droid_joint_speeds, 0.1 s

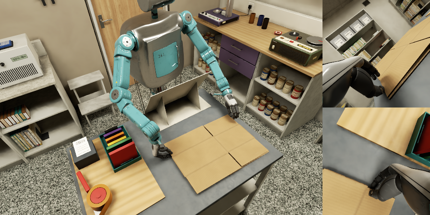R joints 41 38 -31 60 57 -79 122, 539 -371 25, 39 64 -66, -34 -57 -75, 8, tips 15 35 125, 21 58 125, 4 58 125. L joints 34 21 -47 70 10 -15 27, 608 107 29, 46 -21 -87, -78 37 -50, 29, tips 13 -25 124, 21 -69 126, 4 -69 125. Torso joints 412. Base. Camera 1026 -752 972, -58 43 -69, 65 76 -7

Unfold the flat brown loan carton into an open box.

[0.04, 0.02, -0.04, -0.04, 0.01, -0.06, -0.20, 0.91, 0.000, 0.000, 0.000, 0.000, 0.000, 0.000, 0.000, 0.000, 0.000, -0.07, 0.31, -0.24, 0.41, 0.25, -0.02, 0.00, 0.65, 0.000, 0.000, 0.000, 0.000, 0.000, 0.000, 0.000, 0.000, 0.000, 0.000, 0.000, 0.000, 0.00]
